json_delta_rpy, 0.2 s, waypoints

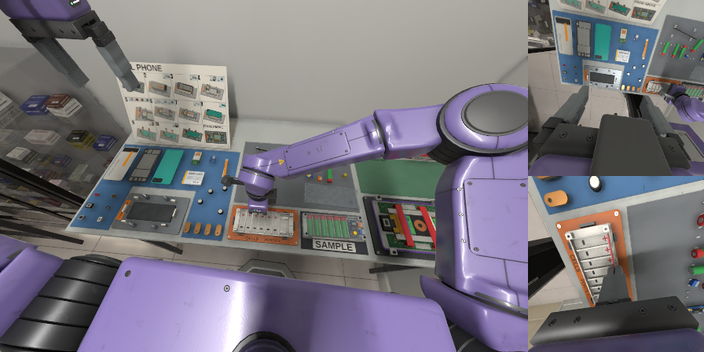R 324 47 856, 0 0 -100, 100 3 0, 1. L 406 347 1199, 0 0 -100, 0 -100 0, 94. Base. Head 7 58. Camera 118 9 1382, 53 7 -85, 12 -99 0

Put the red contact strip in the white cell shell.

{"right": {"position": {"x": 1.5, "y": 1.3, "z": -6.1}, "grip": 0.00}, "left": {"position": {"x": 0.1, "y": 0.0, "z": -0.1}}, "base": {"forward": -0.2, "left": 0.0, "turn_left": 0.0}}
